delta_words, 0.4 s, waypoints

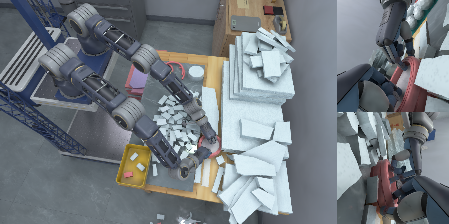R 173 945 274, 57 82 6, 46 -38 80, 3, tips 13 30 105, 12 55 106, 5 37 63, -9 33 55. L 200 941 340, 36 89 -28, -37 41 83, 0, tips 18 -37 68, 14 -40 105, 5 -37 62, -8 -34 55. Camera 972, -2 87 49, 100 2 0

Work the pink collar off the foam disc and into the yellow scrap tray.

R right 1 down 3 away 3 tipleft 1 close 3t500509500i501487498m500500500r500500500 L right 0t500500500i499500500m500500500r500500500
